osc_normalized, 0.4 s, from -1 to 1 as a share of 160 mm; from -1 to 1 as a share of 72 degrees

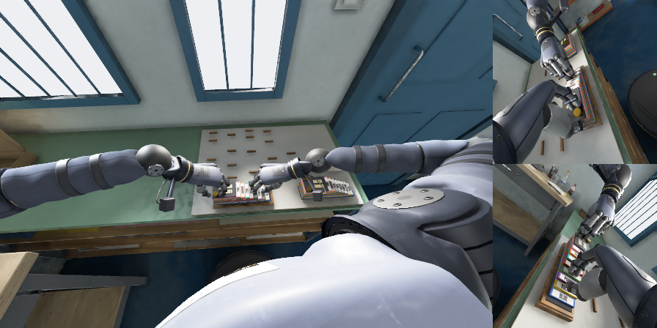R 336 -173 63, 12 32 -94, 31 89 34, 15, tips 15 32 124, 24 62 125, 6 62 125, -10 40 66, -21 39 59. L 369 -23 103, 1 0 -100, 14 99 1, 24, tips 15 -27 124, 23 -66 125, 6 -66 125, -10 -40 65, -21 -39 58. Base. Head -23 55. Camera 115 -29 596, 53 -22 -82, -39 -92 0

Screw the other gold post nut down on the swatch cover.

[0.003, 0.000, -0.006, 0.000, 0.000, 0.000, 0.61, 0.000, 0.000, 0.000, 0.000, 0.000, 0.000, 0.000, 0.000, 0.000, 0.000, 0.000, 0.000, 0.000, 0.000, 0.000, 0.003, 0.006, 0.005, -0.001, -0.004, 0.323, 0.49, 0.000, 0.000, 0.000, 0.000, 0.000, 0.000, 0.000, 0.000, 0.000, 0.000, 0.001, 0.010, -0.003, -0.001, 0.010, 0.000, 0.000, 0.000, 0.000, 0.000]
